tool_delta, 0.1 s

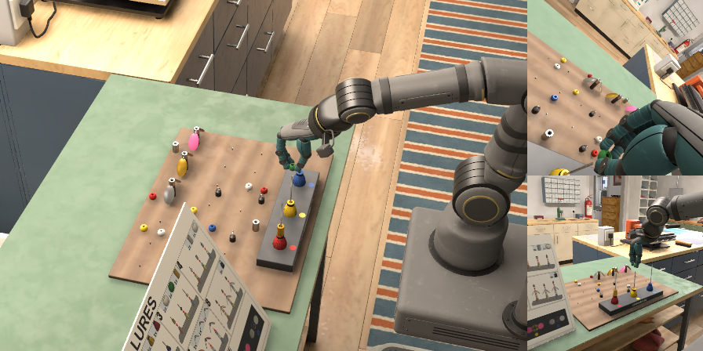R 82 1073 1214, 0 100 0, -83 0 55, 7, tips 13 28 104, 20 48 105, 5 47 105. Base. Camera 1232, 2 67 74, 100 -3 0

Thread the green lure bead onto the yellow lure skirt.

R499500503500500500493t500506498i499498499m500496499 B500500500
